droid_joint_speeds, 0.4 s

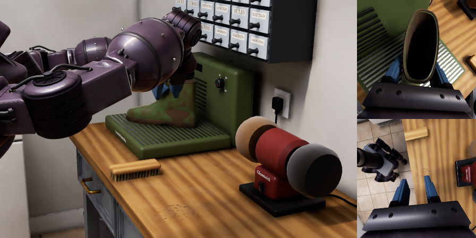R joints 114 21 -60 74 -63 88 -54, 560 195 324, -35 36 -87, 71 70 0, 36. L joints -45 61 65 96 108 -58 -36, 332 763 186, 72 -1 -70, -1 -100 0, 61. Torso joints 181. Camera 1011 -911 614, -34 90 -29, 93 36 1

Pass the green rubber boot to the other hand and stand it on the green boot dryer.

[0.00, 0.00, 0.00, 0.00, 0.00, 0.00, 0.00, 0.62, 0.00, 0.00, -0.01, 0.00, 0.00, 0.00, 0.00, 0.00, 0.000]
